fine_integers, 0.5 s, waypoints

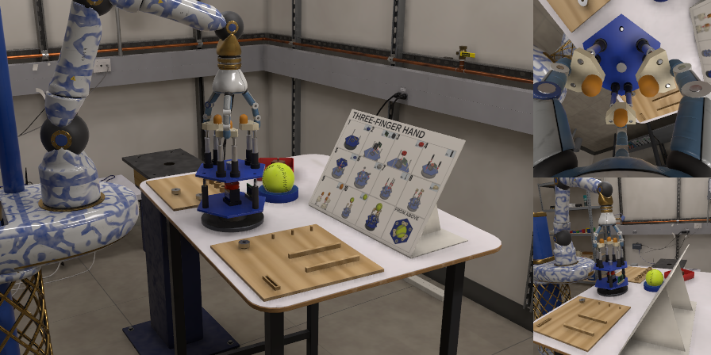R 461 -79 264, -1 0 -100, 49 -87 0, 135, tips 0 -79 147, 64 36 148, -64 37 147. Base. Camera -172 -1566 650, 42 85 -31, 89 -45 -1
46146,-7914,26360,-30354,-8028,171,13492,0,-7896,14668,6422,3605,14752,-6403,3664,14734,0,0,0

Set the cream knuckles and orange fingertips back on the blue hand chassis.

46160,-8046,25666,-30320,-8160,173,11990,100,-6397,15067,3317,2279,15054,-3220,2222,15028,-11,8,1
